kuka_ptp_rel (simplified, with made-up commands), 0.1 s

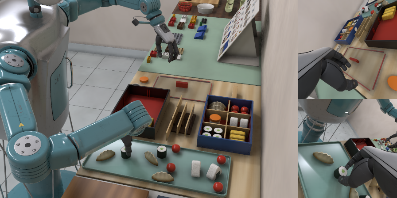R joints 74 65 -66 110 111 -75 -68, 422 -239 840, 1 0 -100, -27 96 0, 13, tips 15 27 124, 15 66 125, 6 44 69. L joints 97 68 -81 112 86 -57 5, 529 259 911, 0 0 -100, -77 64 0, 40, tips 15 -20 124, 21 -74 125, 4 -74 125. Torso joints 203. Base. Camera 550 -1079 1590, -6 83 -55, 100 6 -1

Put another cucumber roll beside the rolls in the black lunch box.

R: PTP_REL {A1 1.47, A2 0.05, A3 1.06, A4 0.59, A5 1.03, A6 -1.57, A7 1.57}
R: GRIP(0.0)
L: GRIP(39.8)
